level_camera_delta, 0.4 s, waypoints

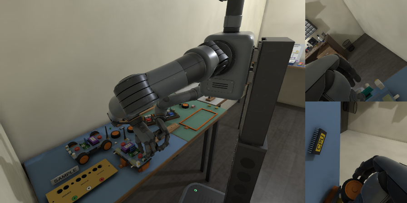R -8 561 676, -61 47 -63, 72 0 -70, 53, tips 17 12 124, 27 81 125, 6 81 125, -14 42 56. L -53 531 587, 3 100 -3, -71 4 70, 24, tips 17 -26 124, 25 -67 124, 6 -67 124, -13 -40 66. Base. Camera 632, -1 42 91, 100 4 0

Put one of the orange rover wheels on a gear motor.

R490534494497499503484t503537490i499481496m500481495r500500500 L499500501501500501501t500500499i500500500m500501500r500500500 B500500500
